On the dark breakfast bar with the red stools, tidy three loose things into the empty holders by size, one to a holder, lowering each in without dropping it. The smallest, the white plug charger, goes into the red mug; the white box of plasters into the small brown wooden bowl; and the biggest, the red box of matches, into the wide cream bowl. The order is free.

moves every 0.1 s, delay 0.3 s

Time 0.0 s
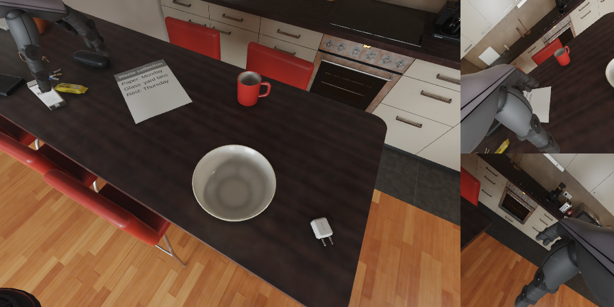C559 R645557280500600500550500586096t515488623i526605624m505606625r484606622l460602603e609573220 L435559330500600500450500413096t515512623i526395624m505394625r484394622l460398603e361545264

hold
L499493500t500497501i500503501m500504500r500504500l501503501
L499481500t500493501i499507501m500507500r501507500l501505503
L496469503500498500500t500490501i499510501m500510500r501510500l501507503
L491463507500496500500t500489500i499510500m500510500r501510500l501506503
L479471515501492499500t500490500i499509500m500511500r501510500l501505502
L466491523501486499500t500490500i499510500m500511500r501510500l501506502
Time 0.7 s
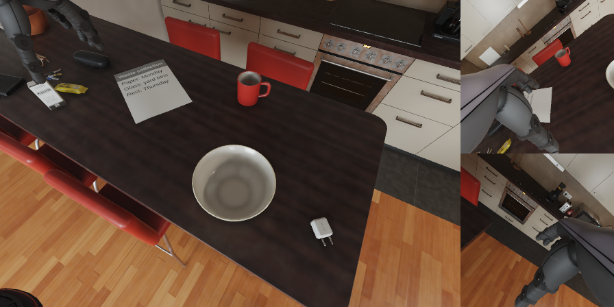C559 R645557280500600500550500586096t515488623i526605624m505606625r484606622l460602603e609573220 L434552330499600500451499413088t515505624i525402626m505401625r485401622l461403606e367526252

L458507528500483500500t500490500i499510500m500511500r501511500l502508502
L456514529500483500500t500489500i499510500m500511500r501511500l502509501
L455516530500482500500t500495500i499506500m500503500r501506500l502509501
L456515530500482501500t500489499i500504499m500503499r500505500l502508500
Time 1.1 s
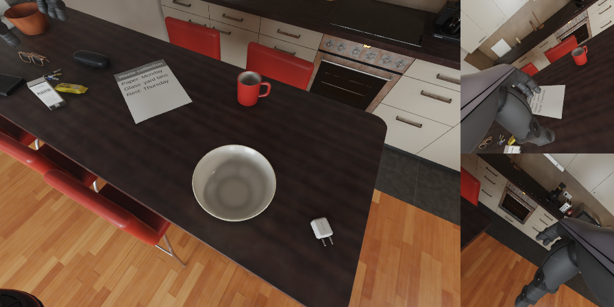C559 R645557280500600500550500586096t515488623i526605624m505606625r484606622l460602603e609573220 L421546339500600500467500406062t515492624i524415626m505415625r486415622l463411609e366528254

L455516530500482501500t500501500i500502500m500502500r500501500l500501500
L455516529500483501500t500499500i500503500m500505500r500503500l500502500
L456516530500483501500t500498500i500502500m500500501l501503500
L456515530500482502500t501480496i499509498m500503499
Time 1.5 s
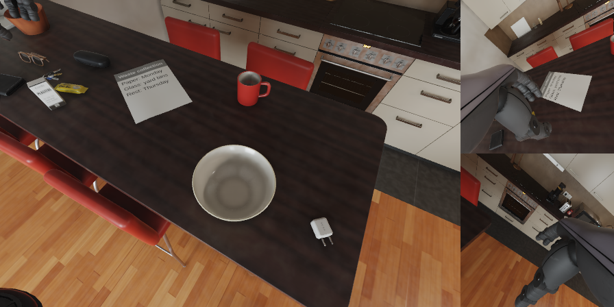C559 R645557280500600500550500586096t515488623i526605624m505606625r484606622l460602603e609573220 L402552352501600500492500400046t515482624i523422625m505421625r486422622l465421609e362550269

L456516530500482502500t500499500i500501500m500502500l500501500
L456515529500482501500t500498500i500502500l500501500
L455515530501482501500t499509502i500496501
L455515531501482501500
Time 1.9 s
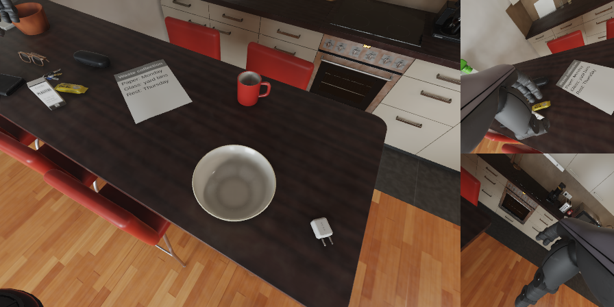C559 R645557280500600500550500586096t515488623i526605624m505606625r484606622l460602603e609573220 L383559365500600499518499402032t516473623i523428625m505424625r487424622l466424609e364554274

L455516531501482501500i500498500
L456515530501482501500
L459520527501484501500l500499500
L464528525501486501500
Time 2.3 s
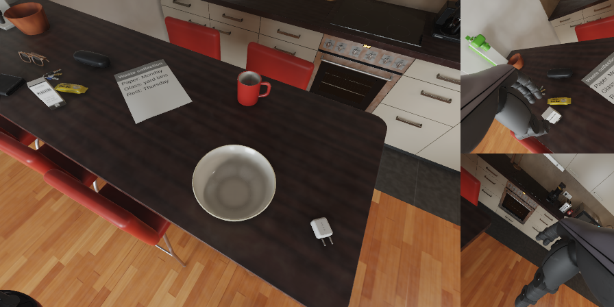C559 R645557280500600500550500586096t515488623i526605624m505606625r484606622l460602603e609573220 L364565378501600499543499410042t515481625i523425625m505425625r487424622l466424609e369542276

L475539517501490501500
L486549509501494501500
L495551503
L499546501
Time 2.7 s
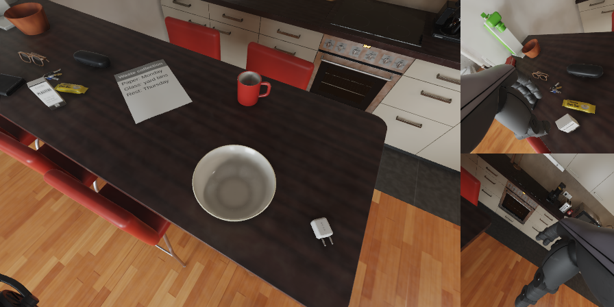C559 R645557280500600500550500586096t515488623i526605624m505606625r484606622l460602603e609573220 L349577388500600500560500420042t515482625i523425625m505425625r487424622l466424609e379538286

L500536501
L500528500
L500517500
hold
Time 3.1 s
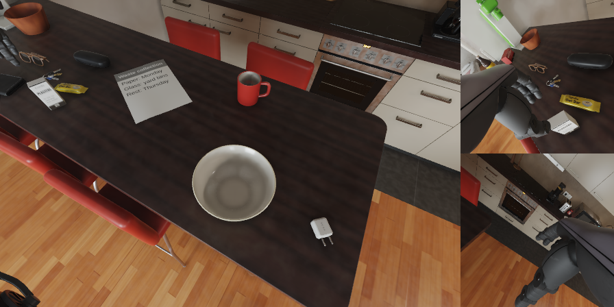C559 R645557280500600500550500586096t515488623i526605624m505606625r484606622l460602603e609573220 L348596388500600500561500421042t515482625i523425625m505425625r487424622l466424609e373550286

hold
L500500500
hold
L500509500
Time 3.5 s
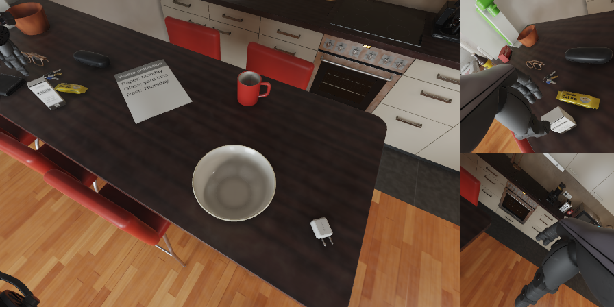C559 R645557280500600500550500586096t515488623i526605624m505606625r484606622l460602603e609573220 L348600388500600500561500421042t515482625i523425625m505425625r487424622l466424609e371553285

L500521501499500499500
L500531500
L499534500
L500531500
L500523501
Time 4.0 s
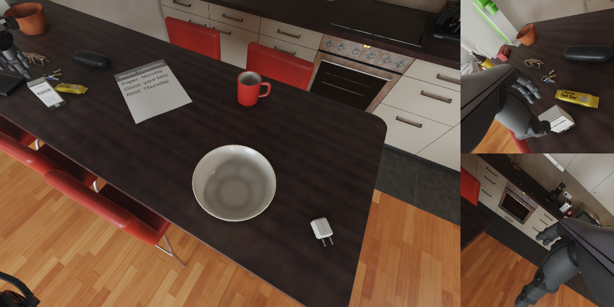C559 R645557280500600500550500586096t515488623i526605624m505606625r484606622l460602603e609573220 L348606389501600499561499421042t515482625i523425625m505425625r487424622l466424609e371556286

L500513500
L500506500
hold
hold
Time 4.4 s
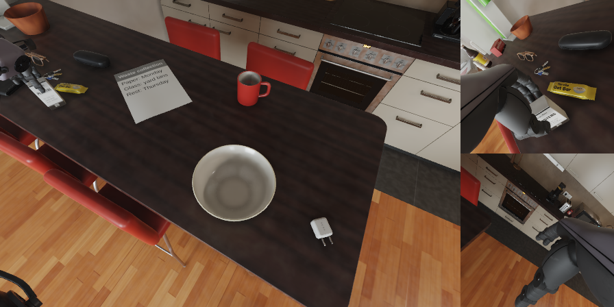C559 R645557280500600500550500586096t515488623i526605624m505606625r484606622l460602603e609573220 L348618389501600499561499421042t515482625i523425625m505425625r487424622l466424609e371560287

L499500499500499500500t500499500
Lt500495500i500503500m500504500r500504500l501504500
L500500500t500492500i499507500m500507500r501508500l501507500
Lt500490500i499510500m500510500r501510500l502509500
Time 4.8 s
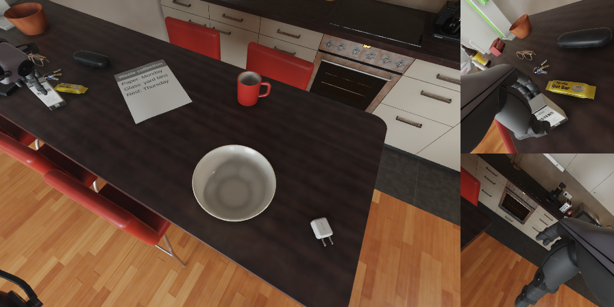C559 R645557280500600500550500586096t515488623i526605624m505606625r484606622l460602603e609573220 L348619389501600500561499421042t515482625i523425625m505425625r487424622l466424609e371560287

Lt500495500i499510500m500505500r500505500l501507500
Lt500495500i500504500m500505500r500505500l501505500
Lt500499500i500499500m500501500r500505500l501505500
Lt501494498i500501499r501506500l501505500
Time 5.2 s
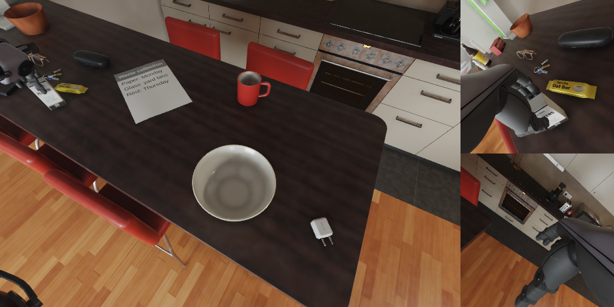C559 R645557280500600500550500586096t515488623i526605624m505606625r484606622l460602603e609573220 L348619388501600500562499421025t515473625i522433625m505433625r487433622l467432609e371560287

Lt501490497i500504499m500502499r500502499
Lt501488497i500506499m500503499r500502499
hold
Lt500489497i499507498m500503499r500501500l500501500
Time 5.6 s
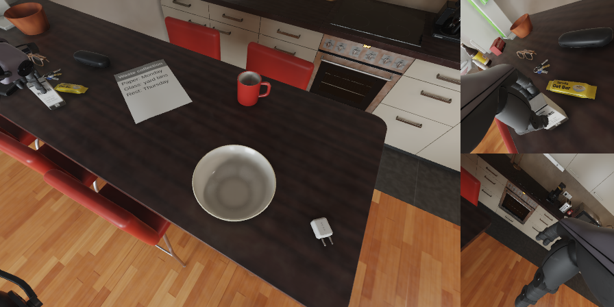C559 R645557280500600500550500586096t515488623i526605624m505606625r484606622l460602603e609573220 L348619388501600500562499421023t515472624i522434625m505435626r488437622l469438609e371560287

hold
Lr500502499
hold
hold
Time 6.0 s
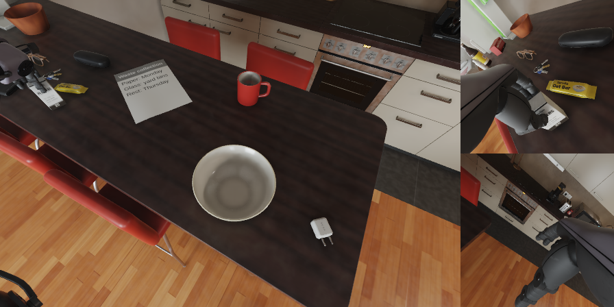C559 R645557280500600500550500586096t515488623i526605624m505606625r484606622l460602603e609573220 L348619388501600500562499421021t515471624i522435625m505435625r488436622l469439609e371560287

L501493500
L501482501
L505471502500497500500
L511463503500494500500
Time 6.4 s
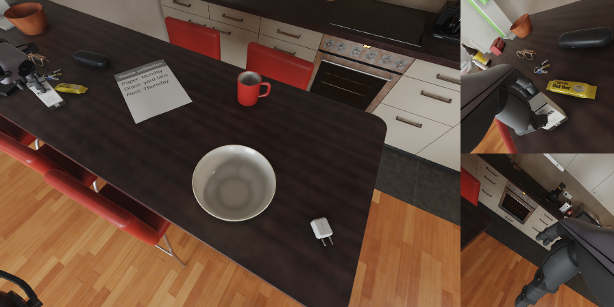C559 R645557280500600500550500586096t515488623i526605624m505606625r484606622l460602603e609573220 L348619388501600499562499421021t515471624i522435625m505435625r488436622l469440609e371560286

L518459506500490500500
L524459508500486501500
L527464508500485501500
L525470507500486500500
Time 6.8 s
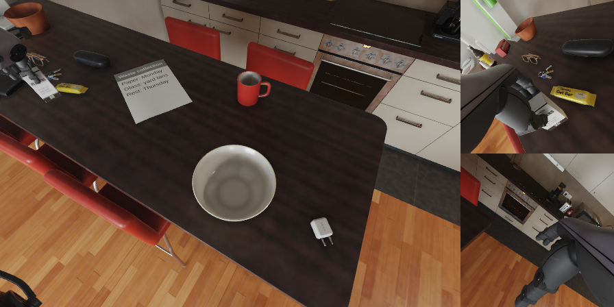C559 R645557280500600500550500586096t515488623i526605624m505606625r484606622l460602603e609573220 L351605389501600500567499425021t515471624i522435625m505435625r488436622l469440609e375549288

L520476506500489500500
L516482505500492500500
L510489503499495500500
L504495501
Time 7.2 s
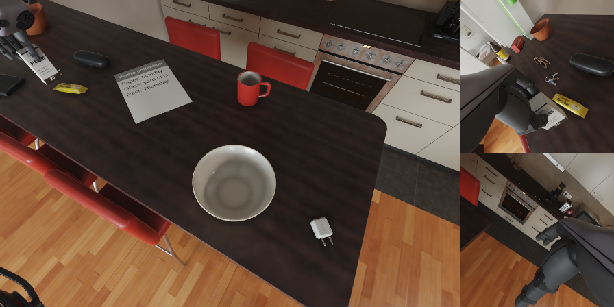C559 R645557280500600500550500586096t515488623i526605624m505606625r484606622l460602603e609573220 L362591393500600500581500441021t515471624i522435625m505435625r488436622l469440609e389536295

hold
L500500500500500500500
hold
L500500500
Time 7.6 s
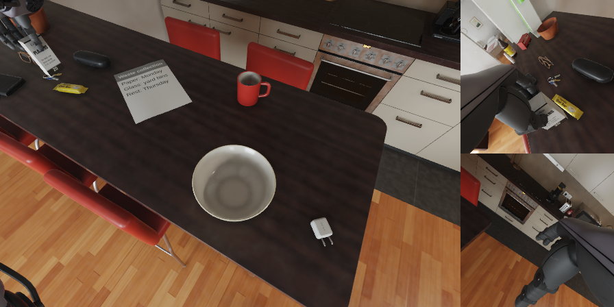C559 R645557280500600500550500586096t515488623i526605624m505606625r484606622l460602603e609573220 L365587394500600500584500446021t515471624i522435625m505435625r488436622l469440609e393534296

B500502500
B501506499
B502513499
B502520498
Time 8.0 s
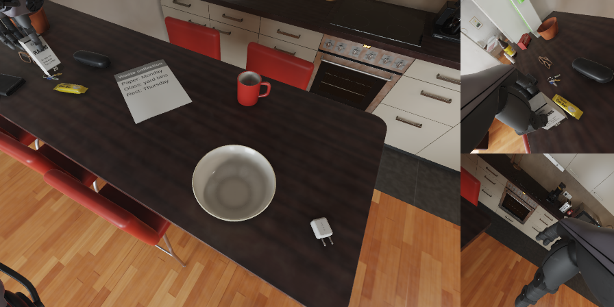C559 R645557280500600500550500586096t515488623i526605624m505606625r484606622l460602603e609573220 L365587394500600500584500446021t515471624i522435625m505435625r488436622l469440609e393534297

B503527497
B504532496
B505538496
B505544495
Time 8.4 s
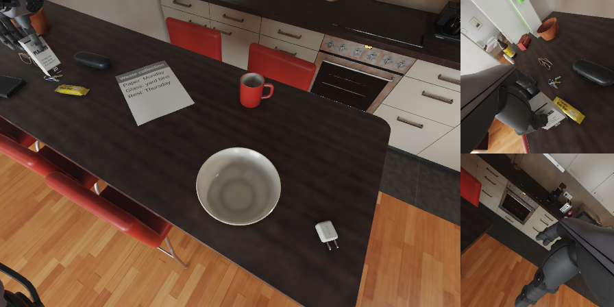C558 R643554284500600500550500586096t515488623i526605624m505606625r484606622l460602603e605570225 L363584398500600500584500446021t515471624i522435625m505435625r488436622l469440609e389531302

B506549495
B507554494
B507557494
B507562493
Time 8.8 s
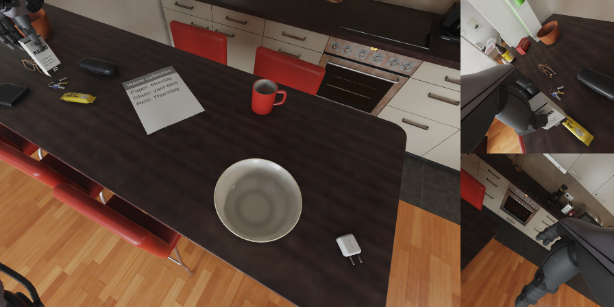C558 R640555285500600500550500587096t515488623i526605624m505606625r484606622l460602603e602571226 L360585397500600500585500447021t515471624i522435625m505435625r488436622l469440609e386532302

B508564493
B509567493
B509569493
B509570492
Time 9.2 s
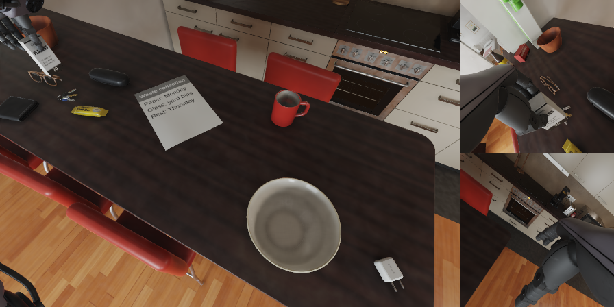C558 R639553286500600500550500587096t515488623i526605624m505606625r484606622l460602603e600569227 L359583399500600500585500447021t515471624i522435625m505435625r488436622l469440609e384530304

B509571492
B509571492
B509573492
B508571492
